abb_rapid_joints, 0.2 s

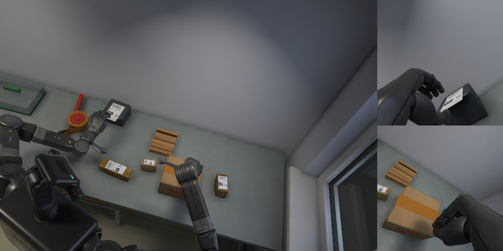R joints 90 58 -62 115 72 -86 43, 489 -237 259, 0 0 -100, 99 17 0, 0, tips 14 39 124, 21 49 125, 4 49 125, -12 51 121, -28 53 110. L joints 67 56 -94 111 -31 -76 110, 582 291 104, 78 20 -60, -58 -15 -80, 34, tips 15 -22 124, 21 -72 125, 4 -72 125, -12 -72 122, -28 -74 109. Torso joints 244. Base. Camera -140 -444 1387, 59 24 -77, 54 -82 16
T_ROB_R: MoveAbsJ [90.5,58.4,-62.3,114.6,72.1,-86.3,43.0], vmax, fine, tool0;
T_ROB_R: g_MoveTo 0.0;
T_ROB_R: Set_thumb [14.2,39.1,124.5];
T_ROB_R: Set_index [20.9,48.5,125.0];
T_ROB_R: Set_middle [3.9,49.4,124.8];
T_ROB_R: Set_ring [-12.4,51.3,121.4];
T_ROB_R: Set_little [-28.0,53.2,109.5];
T_ROB_L: MoveAbsJ [66.8,56.3,-94.4,111.1,-31.3,-75.7,110.3], vmax, fine, tool0;
T_ROB_L: g_MoveTo 34.3;
T_ROB_L: Set_thumb [14.6,-22.4,123.9];
T_ROB_L: Set_index [20.8,-71.6,125.0];
T_ROB_L: Set_middle [4.0,-71.9,124.9];
T_ROB_L: Set_ring [-12.3,-72.3,121.7];
T_ROB_L: Set_little [-27.6,-74.2,109.4];
Set_torso [244.1];
Set_base [0.0,0.0,0.0];

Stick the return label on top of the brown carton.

T_ROB_R: MoveAbsJ [90.5,58.3,-62.2,114.6,72.1,-86.3,42.9], vmax, fine, tool0;
T_ROB_R: Set_thumb [15.2,43.9,123.3];
T_ROB_R: Set_index [20.7,49.0,124.5];
T_ROB_R: Set_middle [4.0,49.2,124.7];
T_ROB_R: Set_ring [-12.4,51.2,121.4];
T_ROB_R: Set_little [-27.9,53.2,109.5];
T_ROB_L: MoveAbsJ [64.8,54.2,-94.7,106.4,-34.7,-75.0,113.2], vmax, fine, tool0;
T_ROB_L: g_MoveTo 34.5;
T_ROB_L: Set_thumb [14.7,-22.2,124.0];
T_ROB_L: Set_index [20.8,-71.7,125.1];
T_ROB_L: Set_middle [4.0,-72.2,124.8];
T_ROB_L: Set_ring [-12.4,-72.7,121.8];
Set_base [0.0,-0.1,0.0];
